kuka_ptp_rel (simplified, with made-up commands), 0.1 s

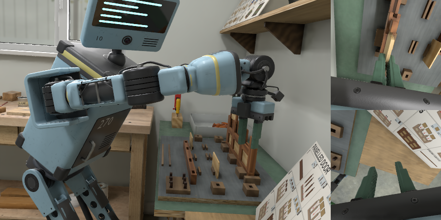R joints 131 18 -90 53 97 -101 -20, 646 -178 271, 0 0 -100, 82 -57 0, 35. L joints 136 67 -95 78 -86 102 -57, 520 513 250, 1 0 -100, -94 -35 -1, 5. Torso joints 392. Base. Camera 700 -1040 504, -33 93 -18, 94 35 6

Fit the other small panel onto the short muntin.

L: PTP_REL {A1 -1.30, A2 0.43, A3 -0.17, A4 0.68, A5 -0.25, A6 -1.46, A7 0.20}
L: GRIP(0.3)
